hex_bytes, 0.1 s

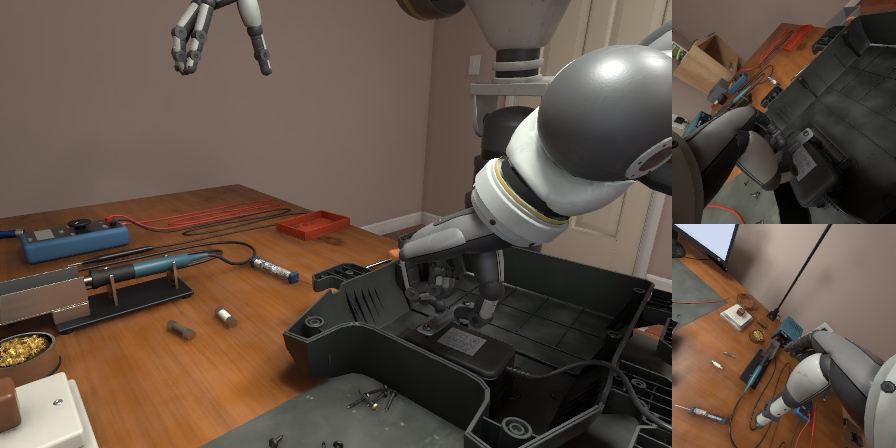R -128 -26 537, 0 100 0, -77 0 -63, 81, tips 13 -10 103, 18 89 104, 3 90 105, -11 90 102, -24 88 86. L 97 189 323, 0 100 -1, 68 0 -73, 4, tips 15 -27 90, 16 -49 92, 5 -38 54, -8 -35 48, -18 -34 44. Camera 254, 0 30 95, 100 -1 0

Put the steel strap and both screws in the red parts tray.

8008008008008008000008008008008008008008008008008008008008008008007F98057F5800800800FFF800800800800800800800800800800800800800800800
